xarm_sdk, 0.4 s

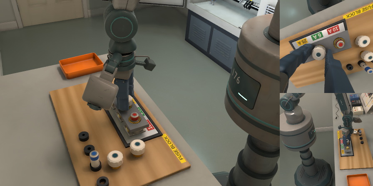R 501 -25 79, 0 0 -100, 39 92 0, 43. Camera 569 567 566, -15 -79 -60, -98 19 0
arm.set_servo_cartesian([501.0, -24.9, 79.3, -179.8, 0.2, 156.7])
arm.set_gripper_position(402)

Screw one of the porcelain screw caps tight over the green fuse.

arm.set_servo_cartesian([482.6, -26.1, 78.9, -180.0, -0.4, 208.1])
